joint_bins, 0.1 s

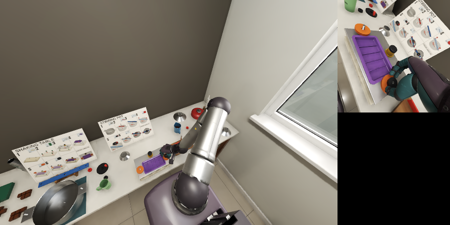R joints 55 70 23 125 137 24 139, 372 -39 114, 0 3 -100, 82 58 2, 31, tips 17 23 125, 24 68 125, 7 70 126, -10 43 56, -22 41 51. Torso joints 901. Base. Camera 14 116 990, 63 -32 -71, -46 -89 0

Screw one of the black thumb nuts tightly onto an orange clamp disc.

152 146 154 121 112 87 109 102 128 128 128 128 128 128 128 128 128 129 126 129 129 126 129 127 128 128 128
